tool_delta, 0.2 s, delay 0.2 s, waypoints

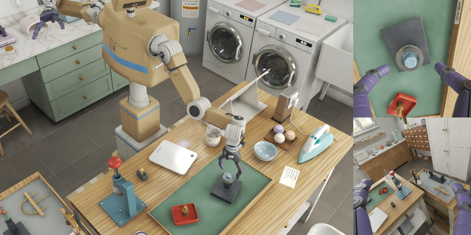R -588 773 1440, 17 27 -95, -94 33 -7, 126, tips 0 -74 146, 0 74 147. L 267 1240 999, 4 100 -9, 70 -9 -70, 72, tips 0 44 146, 0 -44 147. Base. Camera 1392, 1 67 74, 100 -2 0

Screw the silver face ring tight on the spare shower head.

R500501500500500500500 L500493470486490404500t500501500i500499500 B500500500
